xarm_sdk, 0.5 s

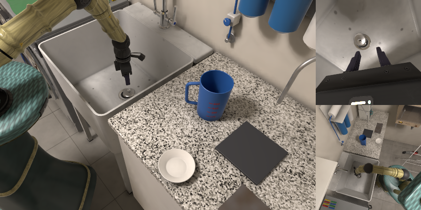R 371 433 150, 0 0 -100, 36 -93 0, 47. Camera 611 -414 1005, -7 63 -78, 100 9 -1
arm.set_servo_cartesian([371.1, 432.7, 150.0, 179.9, 0.1, 21.0])
arm.set_gripper_position(363)

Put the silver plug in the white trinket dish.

arm.set_servo_cartesian([359.0, 466.8, 82.5, 180.3, -0.2, 22.5])
